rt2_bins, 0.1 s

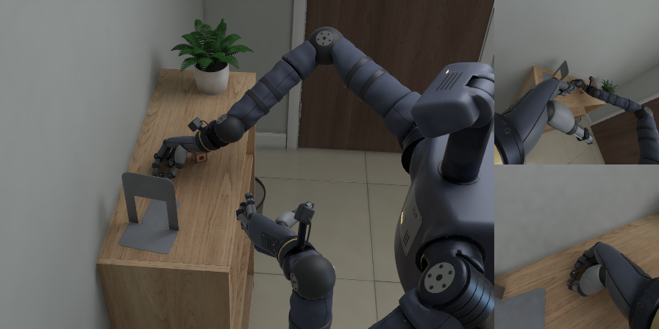R 702 -244 14, 46 51 -73, 74 -67 0, 15, tips 16 26 124, 15 68 125, 6 44 74, -10 40 66, -21 39 60. L 395 89 262, -19 -95 -23, -98 17 11, 96, tips 15 12 123, 21 -106 124, 4 -106 125, -13 -107 122, -28 -104 102. Camera 376 990 1150, 6 -75 -66, -100 -9 0

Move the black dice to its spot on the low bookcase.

0 128 128 128 128 128 128 230 128 130 128 128 127 128 128 128 128 128 128 128 128 128 128 128 128 128 128 128 128 0 128 128 128 128 128 128 128 128 128 128 128 128 128 128 128
